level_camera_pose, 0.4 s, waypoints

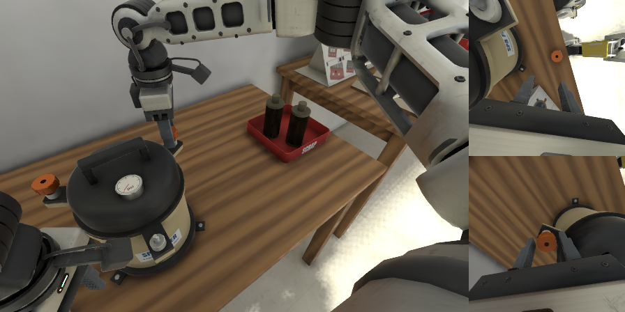R -139 309 379, 0 100 0, 20 0 -98, 48. L -200 364 75, -1 100 0, 1 0 -100, 48. Base. Camera 508, 0 70 71, 100 0 0
R465577345500600500520500402048 L450591269499600500501500400048 B500500500

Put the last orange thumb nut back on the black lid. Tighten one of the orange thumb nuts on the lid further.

R465577345500600500592500462048 L459609263500600500546500411048
